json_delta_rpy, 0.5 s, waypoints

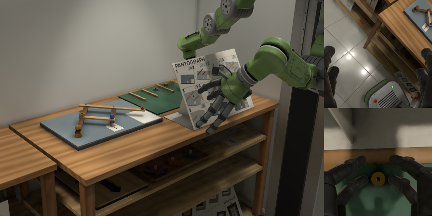R 31 -593 38, -11 41 -90, 97 25 0, 34, tips 18 -25 146, 18 25 147, -18 25 147, -18 -25 147. L 523 192 328, 41 -55 -73, -52 -80 31, 126, tips 18 74 147, 18 -74 147, -18 -74 147, -18 74 147. Base. Camera 1186 1174 809, -44 -82 -38, -89 46 2

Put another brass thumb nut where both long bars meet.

{"right": {"position": {"x": 0.0, "y": 0.0, "z": -7.9}, "rotation": {"roll": -0.7, "pitch": 0.1, "yaw": -0.6}, "grip": 0.18, "thumb": {"thumb_x": 0.0, "thumb_y": 6.0, "thumb_z": 0.0}, "index": {"index_x": 0.0, "index_y": -6.2, "index_z": 0.0}, "middle": {"middle_x": 0.0, "middle_y": -6.0, "middle_z": 0.0}, "ring": {"ring_x": 0.0, "ring_y": 6.0, "ring_z": 0.0}}, "left": {"position": {"x": -0.4, "y": 0.1, "z": 0.2}}, "base": {"forward": -0.3, "left": 0.1, "turn_left": 0.0}}
